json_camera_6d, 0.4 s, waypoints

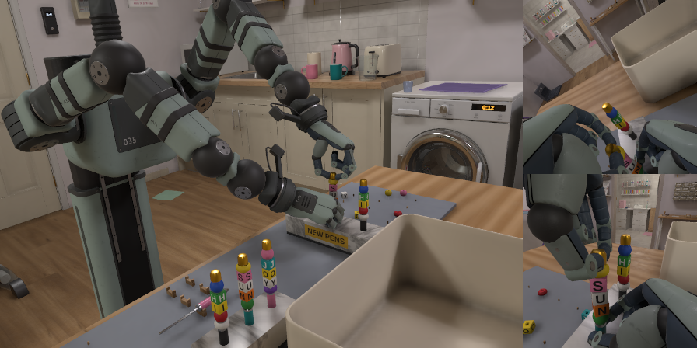R 143 82 792, 51 40 76, 79 13 -60, 3, tips 13 27 104, 14 48 105, 6 37 56, -8 35 50. L 138 13 770, -3 99 10, -91 -7 41, 2, tips 15 -28 90, 17 -48 91, 6 -37 54, -8 -35 49. Base. Camera 410, -8 -94 -32
{"right": {"position": [0.143, 0.082, 0.792], "rotation": [0.342, -0.905, 0.252, 0.791, 0.133, -0.597], "gripper": 0.003, "thumb": [0.013, 0.027, 0.104], "index": [0.014, 0.048, 0.105], "middle": [0.006, 0.037, 0.056], "ring": [-0.008, 0.035, 0.050]}, "left": {"position": [0.138, 0.013, 0.770], "rotation": [-0.411, 0.076, -0.908, -0.911, -0.070, 0.406], "gripper": 0.002, "thumb": [0.015, -0.028, 0.090], "index": [0.017, -0.048, 0.091], "middle": [0.006, -0.037, 0.054], "ring": [-0.008, -0.035, 0.049]}, "base": [0.000, 0.000, 0.000]}

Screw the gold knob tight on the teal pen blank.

{"right": {"position": [0.143, 0.082, 0.792], "rotation": [0.342, -0.905, 0.252, 0.791, 0.133, -0.597], "gripper": 0.000, "thumb": [0.013, 0.032, 0.103], "index": [0.014, 0.044, 0.104], "middle": [0.006, 0.037, 0.056], "ring": [-0.008, 0.035, 0.050]}, "left": {"position": [0.138, 0.013, 0.769], "rotation": [-0.893, -0.048, -0.448, -0.420, -0.273, 0.866], "gripper": 0.000, "thumb": [0.016, -0.037, 0.086], "index": [0.017, -0.041, 0.087], "middle": [0.006, -0.037, 0.053], "ring": [-0.008, -0.035, 0.048]}, "base": [0.000, 0.000, 0.000]}
